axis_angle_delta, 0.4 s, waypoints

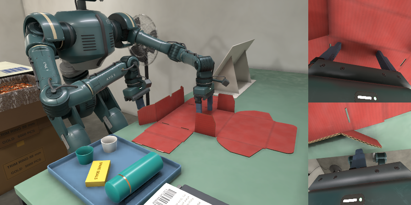R 370 -21 36, 16 12 -98, 4 -99 -11, 0. L 566 163 15, 7 0 -100, 5 -100 0, 106. Base. Camera 934 -671 401, -57 74 -35, 80 60 -3

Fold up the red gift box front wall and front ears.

right position: 4.1 -3.7 0.2; rotation: -0.06 0.11 0.99 1.5
left position: -0.3 0.1 -1.4; rotation: -0.20 0.60 -0.78 0.9; gripper: 10.6
base: 0.0 0.0 0.0
